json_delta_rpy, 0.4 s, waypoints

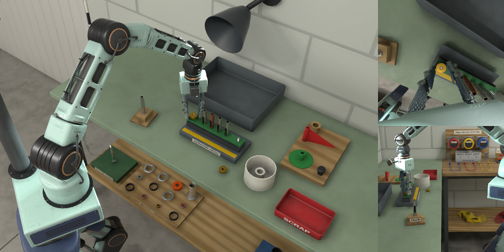R 552 216 893, 0 0 -100, 95 -31 0, 39. Base. Camera 45 -849 2025, 29 64 -71, 91 -42 -1

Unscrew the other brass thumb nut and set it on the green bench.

{"arm": {"position": {"x": -0.2, "y": 0.0, "z": -0.3}, "rotation": {"roll": 0.0, "pitch": 0.1, "yaw": -52.6}, "grip": 0.16}, "base": {"forward": 0.0, "left": -0.1, "turn_left": 0.0}}
